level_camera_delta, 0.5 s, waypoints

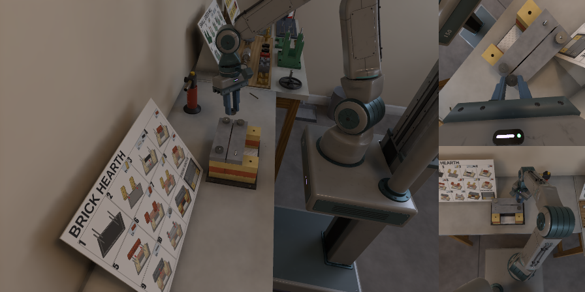R 74 524 747, 14 98 -15, -77 1 -64, 24. Base. Camera 683, 4 68 73, 100 -6 0

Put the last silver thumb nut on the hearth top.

R505489375499450500476
